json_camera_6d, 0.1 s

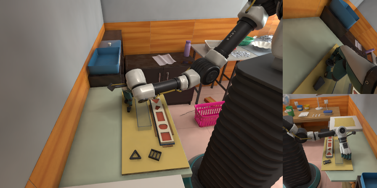R -72 44 823, 1 81 58, -36 -54 76, 14, tips 17 25 106, 17 65 108, 6 44 73, -10 40 65, -21 39 58. Base. Camera 1371, -2 -81 -58
{"arm": {"position": [-0.072, 0.044, 0.823], "rotation": [-0.933, 0.220, -0.286, -0.361, -0.541, 0.760], "gripper": 0.014, "thumb": [0.017, 0.025, 0.106], "index": [0.017, 0.065, 0.108], "middle": [0.006, 0.044, 0.073], "ring": [-0.010, 0.040, 0.065], "little": [-0.021, 0.039, 0.058]}, "base": [0.000, 0.000, 0.000]}

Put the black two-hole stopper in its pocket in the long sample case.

{"arm": {"position": [-0.072, 0.044, 0.823], "rotation": [-0.933, 0.220, -0.286, -0.361, -0.541, 0.760], "gripper": 0.000, "thumb": [0.018, 0.030, 0.105], "index": [0.018, 0.060, 0.106], "middle": [0.006, 0.044, 0.070], "ring": [-0.010, 0.040, 0.062], "little": [-0.020, 0.039, 0.056]}, "base": [0.000, 0.000, 0.000]}
